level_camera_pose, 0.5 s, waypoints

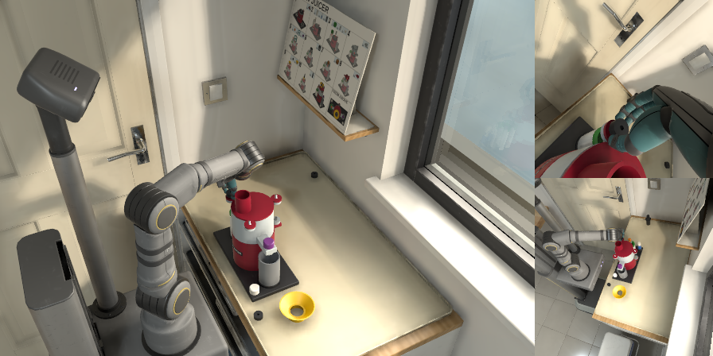R -109 944 1125, 0 100 -1, -46 1 89, 19, tips 10 23 104, 18 54 104, 4 55 105. Base. Camera 1177, 0 62 78, 100 0 0
R473736531500600499454501589019t500500500i500500500m500500500 B500500500

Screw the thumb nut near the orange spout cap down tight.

R472736531500600500563500578005t505513497i500494498m500498499
